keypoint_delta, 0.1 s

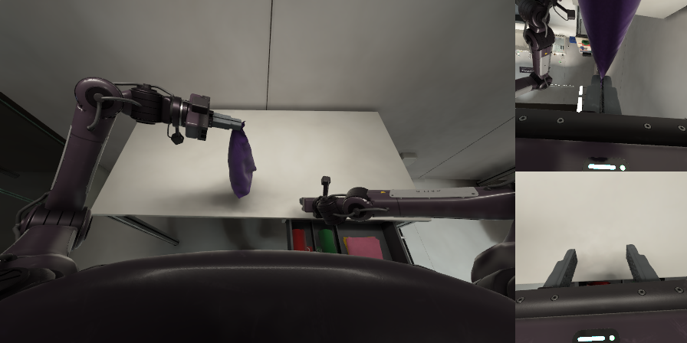R 216 678 278, 0 87 50, 100 0 0, 65. L -57 335 355, 93 35 9, -9 0 100, 2. Base. Head 0 58. Camera 1642, 0 85 53, 100 0 0

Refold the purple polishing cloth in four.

R501496500506499500484500506 L500500504501499497500499488 B500500500 E500500
